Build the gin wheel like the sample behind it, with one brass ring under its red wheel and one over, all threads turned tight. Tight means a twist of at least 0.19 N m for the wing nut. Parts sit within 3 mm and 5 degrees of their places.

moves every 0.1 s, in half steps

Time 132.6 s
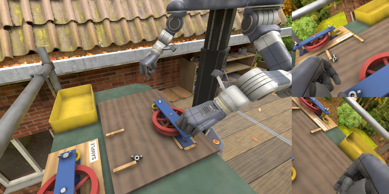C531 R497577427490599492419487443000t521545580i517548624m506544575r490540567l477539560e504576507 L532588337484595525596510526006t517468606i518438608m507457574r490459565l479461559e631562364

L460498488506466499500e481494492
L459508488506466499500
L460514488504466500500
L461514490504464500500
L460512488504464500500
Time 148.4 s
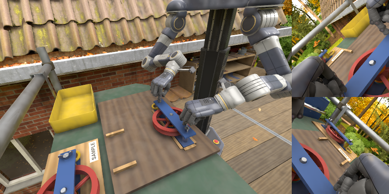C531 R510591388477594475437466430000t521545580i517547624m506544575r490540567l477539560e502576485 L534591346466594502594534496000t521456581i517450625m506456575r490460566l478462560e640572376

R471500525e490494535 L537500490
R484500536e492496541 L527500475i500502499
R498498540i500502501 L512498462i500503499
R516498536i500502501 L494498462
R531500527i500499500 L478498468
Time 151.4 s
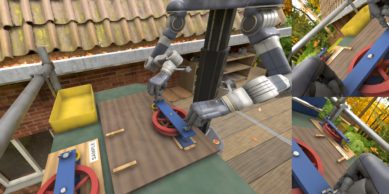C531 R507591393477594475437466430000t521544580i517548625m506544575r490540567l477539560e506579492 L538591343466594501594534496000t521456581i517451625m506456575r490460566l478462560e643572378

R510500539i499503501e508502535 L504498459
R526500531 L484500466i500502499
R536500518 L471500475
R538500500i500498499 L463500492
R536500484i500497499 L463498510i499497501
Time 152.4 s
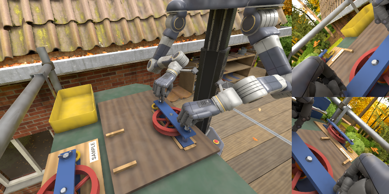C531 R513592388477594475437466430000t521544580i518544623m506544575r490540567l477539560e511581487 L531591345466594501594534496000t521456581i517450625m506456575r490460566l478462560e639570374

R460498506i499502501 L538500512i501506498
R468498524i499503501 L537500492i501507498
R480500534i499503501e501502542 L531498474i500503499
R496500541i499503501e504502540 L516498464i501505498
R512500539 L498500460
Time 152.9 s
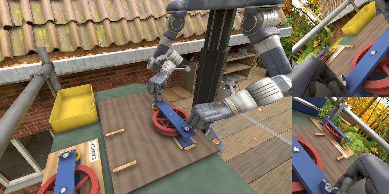C531 R508592396477594475437466430000t521544580i517550625m506544575r490540567l477539560e511581496 L538592340466594502594534496000t521457580i518457623m506456575r490460566l478462560e643571377

R527498527 L480500468i500502499
R538498514 L468498479i500500499
R540500496i500498499 L462498498i500499500
R534500480i500497499 L466498516i500498500e482492486
R521502472 L475500527
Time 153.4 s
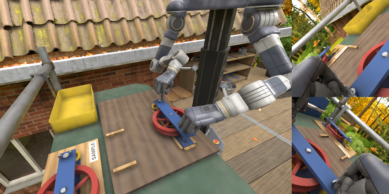C531 R516592396477594475437466430000t521544580i517549625m506544575r490540567l477539560e516584494 L530592337466594502594534496000t521457581i518457623m506456575r490460566l478462560e637568371

R507500469i500501500 L488500534i499497501
R493500473i499500500 L500500536i499497501
R484500480i500498499 L509498529i499497501
R481498488i500499500 L515498523i500499500
R481498494 L516498516
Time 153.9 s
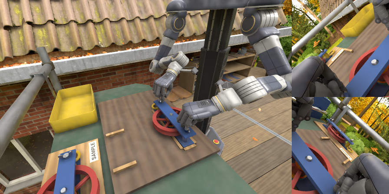C531 R513592389477594475437466430000t521544580i518544623m506544575r490540567l477539560e515584488 L531592345466594501594534496000t521456581i518454624m506456575r490460566l478462560e639571374

R482500500 L517498510i500499500
R482500504i499504501 L517500504
R484498504i499505501 L514500502
R487498505 L512500503i499498500
R489498507 L512498499
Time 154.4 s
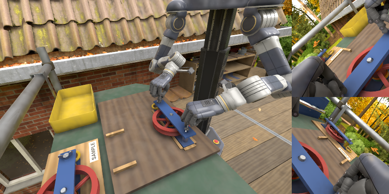C531 R510592389477594475437466430000t521544580i518545623m506544575r490540567l477539560e514583489 L534592346466594502594534496000t521456581i517454624m506456575r490460566l478462560e642572377

R493500509 L512498497i499498501
R493500509i499505501 L510498495i499498501
R493498509 L508498495
R493498509i499505501 Li500501499
R493500509500502500500i499506501 L503498494i500503499
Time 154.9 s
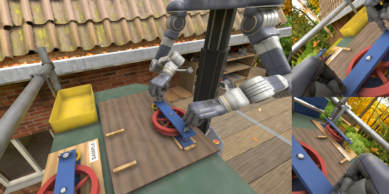C531 R509592390477594475437466430000t521544580i518546624m506544575r490540567l477539560e515584491 L536592345466594502594534495000t521456581i517448625m506456575r490460566l478462560e642572378

Li500502499
Ri499506502 L504496496i500504499
Ri499507502
hold
Ri499505501 Li501506498
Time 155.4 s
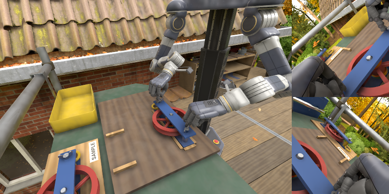C531 R509592390477594475437466430000t521544580i517548625m506544575r490540567l477539560e515584491 L536592345466594502594534495000t521456580i516448626m506456575r490460566l478462560e642572377

R491498509 Li501507498
R489498511 L504498498
R489498513i498506501 L506498495
R491498513 L508498495i501508497
R491498513 Li501509497
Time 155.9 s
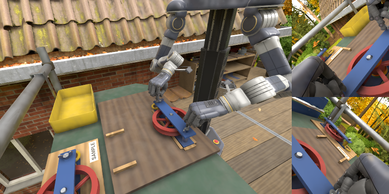C531 R508592391478594474437466430000t521544580i517549625m506544575r490540567l477539560e516584493 L537592345466594502594534495000t521456580i517448626m506456575r490460566l478462560e643572378

hold
L504498496
Li502511496
Li502511496
Li502511496
R491498507 Li502511496
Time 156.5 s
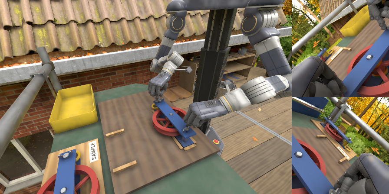C531 R508592391478594474437466430000t521544580i517550625m506544575r490540567l477539560e516584493 L537592345466594502594534495000t521456580i517450625m506456575r490460566l478462560e643572378

R492498501i499503501 L500496504i502512495
R493494493 L495492513
R497474492i499502500 L495472513i501510496e500488486
R504450496i500498499 L498450504i500503499e503476474
R505434511i501496499 L510434495i499495502e507472469
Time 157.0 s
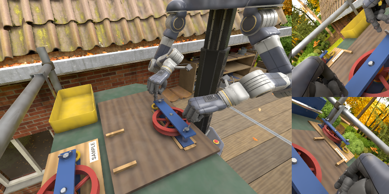C531 R507586390477594475437466431000t521544580i517551625m506544575r490540567l477539560e512582488 L536586346466594501594534496000t521456580i518458622m506456575r490460566l478462560e643570375

R507428529i500498500 L525428485i499494502
R511432547i500497499 L540430478
R514440559i500498499e488492501 L549438473i499496501
R510454555e490494503 L546452475i500498501
R509466543e494496501 L534466480
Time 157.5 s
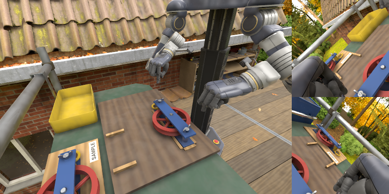C531 R510569401477594474437466431000t521544580i518546624m506544575r490540567l477539560e508580486 L546569340466594501594534496000t521456580i518454624m506456575r490460566l478462560e648563370

R505482526e496498498 L519480490
Li500499500
hold
hold
R500498502
Lt500499505i499492503m500500502
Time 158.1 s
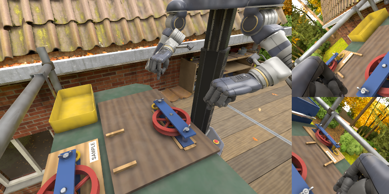C531 R510567404477594475437466431000t521544580i518545624m506544575r490540567l477539560e508580485 L548567338466594501594534496000t521456580i518455624m506456575r490460566l478462560e649562369

Lt498504522i499480505m499498517r500502509l500501503
Lt496524540i498456503m498479539r498493535l500501520
Lt495547537i502451499m498456544r497467552l497481544
Lt496549520i503466497m499447531r497441543l492448542
Li504479496m500460512r497447520l492437520
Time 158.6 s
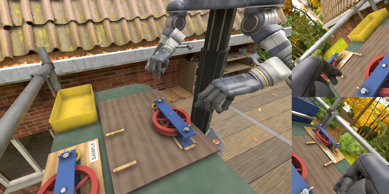C531 R510567404477594475437466430000t521544580i518545624m506544575r490540567l477539560e508580485 L548567338466594501594534496071t516497625i518406627m504417624r487430620l475443605e649562369

Lt499515498i503488497m500478501r501470502l497457499
Lm500490499r501485498l501480493
Lr501491498l502492496
Rt500500501i500503501 Lr500494499
Rt500501509i499514504m500500506r500499502
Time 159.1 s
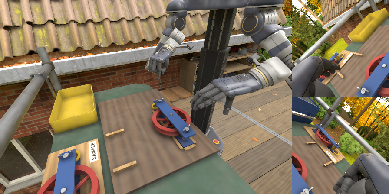C531 R510567404477594475437466430000t521544580i518546624m506544575r490540567l477539560e508580485 L548567338466594501594534496096t515512623i521394624m504394625r487394621l472396602e649562369

Rt498489533i497533505m499506525r500499518l501498508
Rt495462542i499545502m498531544r498516543l500504531
Rt495445530i503540498m498556541r497548551l495532547
Rt497460512i504529496m499550523r497560534l496566531
Rt499478499i504519495m500532505r500545511l496557510
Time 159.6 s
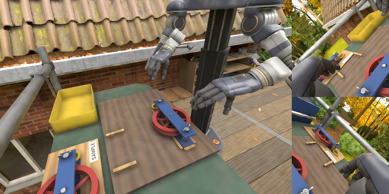C531 R510567404477594475437466430083t516496625i519595627m504592625r487581623l476571609e508580485 L548567338466594501594534496096t515512623i521394624m504394625r487393621l472395602e649562369

Rt499492498m500514500r501524499
Rr500511498l499509496
Rr500506499l499505497
Rl499503498
hold
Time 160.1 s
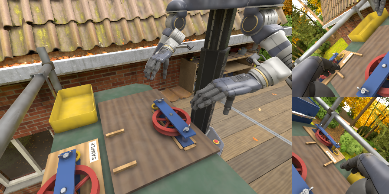C531 R510567404477594475437466430096t515488623i521601626m504606625r488607621l473602603e508580485 L548567338466594501594534496096t515512623i521394624m504394625r487393621l472395602e649562369

hold
hold
hold
hold
hold
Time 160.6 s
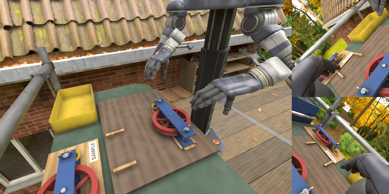C531 R510567404477594475437466430096t515488623i521601626m504606625r488607621l473601604e508580485 L548567338466594501594534496096t515512623i521394624m504394625r487393621l472395602e649562369

done
